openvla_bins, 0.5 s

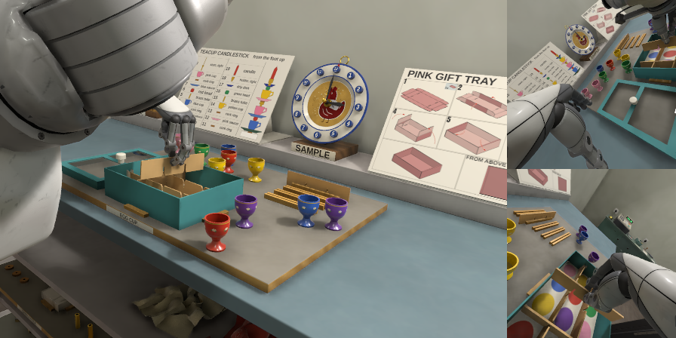R -163 -23 851, -8 97 21, 81 19 -56, 0, tips 17 44 134, 25 58 135, 6 58 135, -11 47 60. L -433 -184 1078, -7 96 29, -93 4 -37, 104, tips 9 10 133, 25 -112 135, 6 -113 135, -11 -113 131. Camera 349, 7 -95 -29

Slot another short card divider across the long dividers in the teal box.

127 137 129 139 131 121 0 127 128 128 128 128 128 128 128 128 128 128 128 128 128 128 128 128 128 255 128 128 128 128 128 128 128 128 128 128 128 128
